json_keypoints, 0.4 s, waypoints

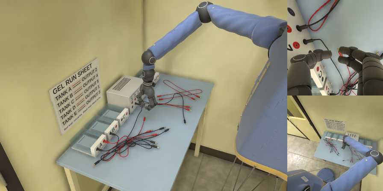R 784 -252 78, 8 1 -100, -98 19 -8, 17, tips 0 -20 159, 15 19 160, -15 19 160. Base. Camera 136 843 1016, 43 -71 -55, -86 -51 -2
{"arm": {"points": [774.0, -254.1, 197.3, 802.2, -255.9, 79.3, 766.1, -248.8, 76.3], "thumb": [0.0, -20.3, 159.1], "index": [15.2, 19.1, 160.1], "middle": [-15.2, 19.2, 160.1]}, "base": [0.0, 0.0, 0.000]}

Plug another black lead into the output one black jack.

{"arm": {"points": [752.5, -243.3, 193.9, 774.1, -228.8, 75.3, 740.2, -244.6, 73.1], "thumb": [0.0, -21.1, 159.2], "index": [15.2, 18.6, 160.2], "middle": [-15.2, 19.3, 160.0]}, "base": [-0.2, 0.6, 0.000]}
